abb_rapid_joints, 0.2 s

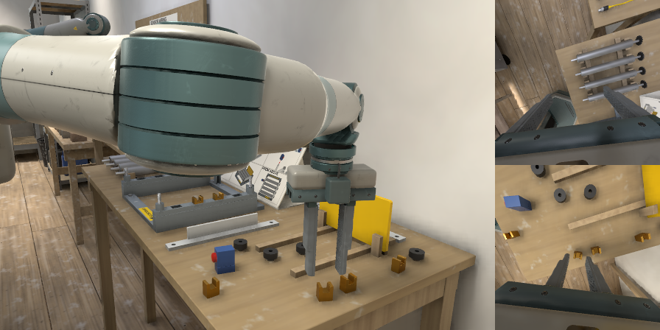R joints 68 85 -74 109 -94 85 -31, 458 -561 61, 0 0 -100, 81 -58 0, 40. L joints 107 69 -89 109 -79 104 -66, 514 435 250, 0 0 -100, 95 -31 0, 128. Torso joints 673. Base. Camera -27 -907 375, 65 72 -24, 74 -67 1
T_ROB_R: MoveAbsJ [67.9,85.3,-73.6,108.9,-93.6,85.1,-30.8], vmax, fine, tool0;
T_ROB_R: g_MoveTo 40.2;
T_ROB_L: MoveAbsJ [107.2,68.9,-89.1,109.2,-78.6,103.7,-66.1], vmax, fine, tool0;
T_ROB_L: g_MoveTo 128.0;
Set_torso [672.9];
Set_base [0.0,0.0,0.0];

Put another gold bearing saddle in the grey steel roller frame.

T_ROB_R: MoveAbsJ [66.4,85.0,-74.5,108.3,-94.5,83.0,-30.0], vmax, fine, tool0;
Set_base [-0.1,-0.1,0.0];
